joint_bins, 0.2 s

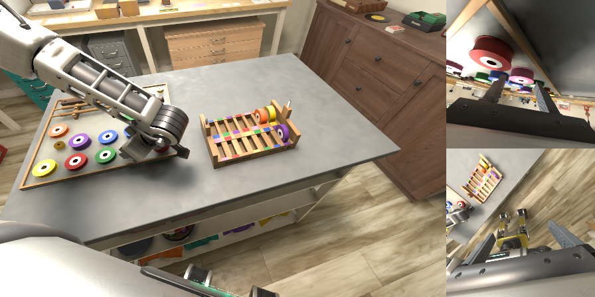R joints 163 31 -116 88 -31 111 -127, 302 -159 474, 0 0 -100, 0 -100 0, 110. L joints 103 42 -136 124 -117 100 -14, 351 340 37, 12 73 -67, -99 16 0, 60. Torso joints 421. Base. Head 16 52. Camera 112 21 428, 59 17 -79, 27 -96 0

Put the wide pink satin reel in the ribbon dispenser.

128 128 128 128 128 128 128 255 122 126 126 125 124 125 130 139 128 128 128 128 128 128
